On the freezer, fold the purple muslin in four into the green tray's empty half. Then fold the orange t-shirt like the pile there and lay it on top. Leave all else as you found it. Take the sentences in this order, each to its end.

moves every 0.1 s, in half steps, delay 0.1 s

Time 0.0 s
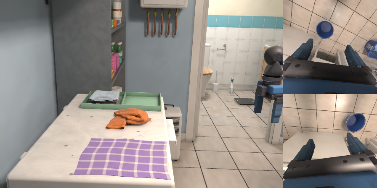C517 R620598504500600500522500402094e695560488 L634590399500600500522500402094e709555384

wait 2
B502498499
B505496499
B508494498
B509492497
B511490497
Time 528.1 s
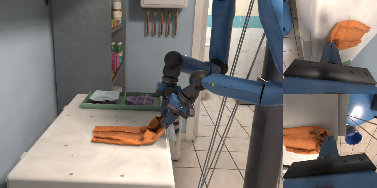C517 R525609532487598487599514506003e593568590 L524612510450585518414450495004e622558460

hold
R483482498499500502500 L486482498498498490500
R467466498499500504500 L470466498496496480500
R460460500 L463460497496496478500
R454460498502500504500 L459462499497498476500
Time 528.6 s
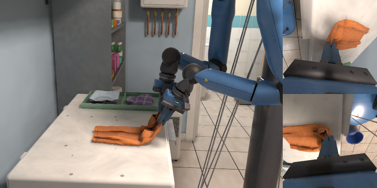C517 R520603532485598486599516506003e589568587 L519606510459590515409460494004e614562467

R435458496500500506500 L439460497497498473500
R415458495499500507500 L422460496497498473500
R419470496 L426470497497498482500
R435486496500500503500 L439486497499500492500
R444492497 L447492497500500494500
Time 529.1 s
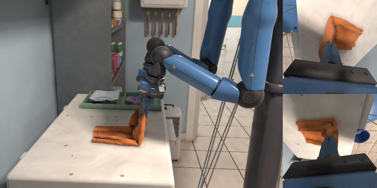C517 R502595531481597486598520506003e577566580 L502598509476596513403477493004e591568479

R446492498 L450492496
R443500498500500500500 L449502498500500494500
R439512497500500497500 L444512497501500493500
R435518496501500496500 L442516497501500490500
R435518496501500496500 L442516497501500490500
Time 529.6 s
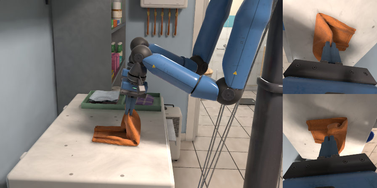C517 R484596530483598487598518506003e562562573 L486600509483598513401484494004e570566484

R440526496500500497500 L446522498501500493500
R446534498500500497500 L452530498501500493500
R449538498501500496500 L454532498499500492500
R452536498501500496500 L457528497499500492500
R470522498 L473518498
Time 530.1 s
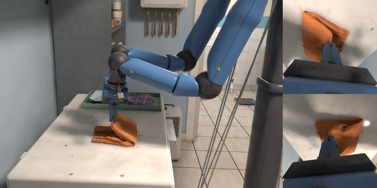C517 R468605529487598487599514506003e548555569 L472607508492599513400493494004e555562486

R490506499
hold
hold
hold
hold
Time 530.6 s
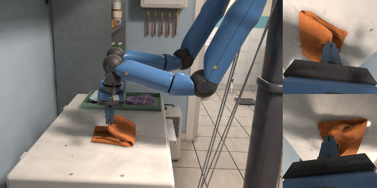C517 R467606529487598487599514506003e548555569 L471608508492599513400493494004e554561486

hold
R484516500 L484512500501500498500
R472530499 L472522499501500496500
R466534500 L469526499500500494500
R466532500 L469526499501500496500
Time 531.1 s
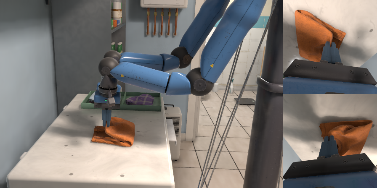C517 R462611529487598487599514506003e543552568 L466612508495599513400495494004e548559487

R476526500 L477522499501500496500
R487520499 L487516499501500496500
R493518499499500502500 L492512501501500496500
R493516499 L493512499500500497500
R494510500 L496508499
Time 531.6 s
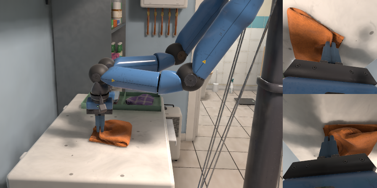C517 R458618529487598487599514506003e539549567 L462617508499599514400500494004e542556487

R497502500
hold
hold
hold
hold
hold
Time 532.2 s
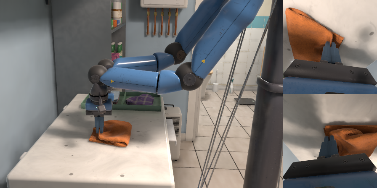C517 R457618529487598487599514506003e538548567 L462618508499599514400500494004e541556487

hold
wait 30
R497506500500500497500 L494506500501500496500
R493510499 L492512501501500493500
R489512498500502497500 L487514499499500492500
R490512499 L490514499
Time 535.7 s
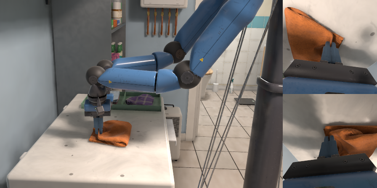C517 R456620529488598487599513506003e535546566 L461620508502599514400503494004e537553488

R494508500501500498500 L493506499500500497500
hold
hold
L503500500
R500498500
